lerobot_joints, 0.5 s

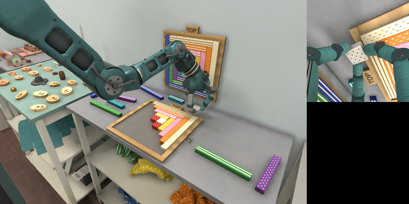R joints -18 29 72 -32 -69 -131, 600 109 56, 9 -2 -100, -89 45 -8, 28, tips 0 -24 152, 17 10 150, -21 12 152. Torso joints 708. Base. Camera 215 -421 472, 31 80 -52, 93 -38 -3
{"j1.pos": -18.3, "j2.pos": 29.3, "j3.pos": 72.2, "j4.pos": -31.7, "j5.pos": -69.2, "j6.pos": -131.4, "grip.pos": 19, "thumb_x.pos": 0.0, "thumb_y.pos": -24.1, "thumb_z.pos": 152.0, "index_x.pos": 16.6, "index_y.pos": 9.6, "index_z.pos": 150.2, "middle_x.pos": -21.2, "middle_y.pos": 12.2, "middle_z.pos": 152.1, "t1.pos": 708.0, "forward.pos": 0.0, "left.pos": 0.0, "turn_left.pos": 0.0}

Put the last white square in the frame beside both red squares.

{"j1.pos": -31.4, "j2.pos": 11.0, "j3.pos": 101.0, "j4.pos": -37.7, "j5.pos": -87.1, "j6.pos": -124.4, "grip.pos": 9, "thumb_x.pos": 0.0, "thumb_y.pos": -13.5, "thumb_z.pos": 148.0, "index_x.pos": 10.0, "index_y.pos": 5.0, "index_z.pos": 146.7, "middle_x.pos": -8.7, "middle_y.pos": 2.7, "middle_z.pos": 146.1, "t1.pos": 708.1, "forward.pos": 0.1, "left.pos": 0.0, "turn_left.pos": 0.0}
